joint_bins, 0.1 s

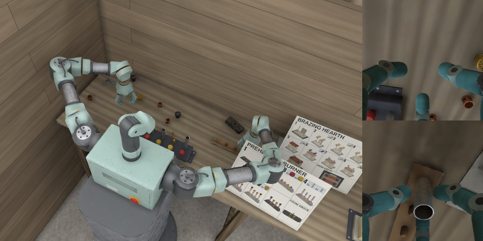R joints 86 57 -99 83 -118 92 9, 526 -413 912, 0 0 -100, -98 18 0, 32, tips 0 -24 146, 20 12 147, -21 12 147. L joints 104 57 -110 114 -115 95 66, 445 298 990, 0 0 -100, 77 64 0, 44, tips 0 30 146, 26 -15 146, -26 -15 147. Torso joints 405. Base. Camera -393 -288 2232, 56 17 -81, 41 -90 10

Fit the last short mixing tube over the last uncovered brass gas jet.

128 128 128 128 128 128 128 42 128 128 128 128 128 128 128 128 128 128 128 128 128 128 128 128 78 128 128 128 128 128 128 128 128 128 128 128 128 128
